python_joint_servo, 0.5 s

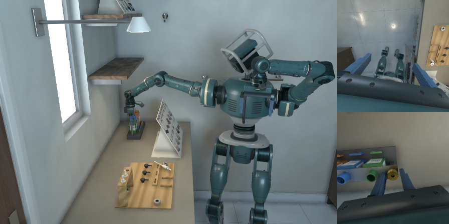R joints 25 106 -124 47 10 58 140, -50 -789 932, 1 0 -100, 90 43 1, 36. L joints 134 22 -103 88 -50 97 -116, 411 68 1261, 0 0 -100, 0 -100 0, 110. Torso joints 445. Base. Camera 1644 101 1683, -89 -32 -34, -33 94 -1
right.servo_j([0.440, 1.857, -2.167, 0.820, 0.170, 1.020, 2.449])
right.gripper.move(0.036)
left.servo_j([2.332, 0.384, -1.790, 1.534, -0.876, 1.688, -2.027])
left.gripper.move(0.110)
torso.move(0.445)
base.move(0.000, 0.000, 0.000)

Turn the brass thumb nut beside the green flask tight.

right.servo_j([0.582, 1.893, -2.167, 0.831, -0.008, 1.012, 1.654])
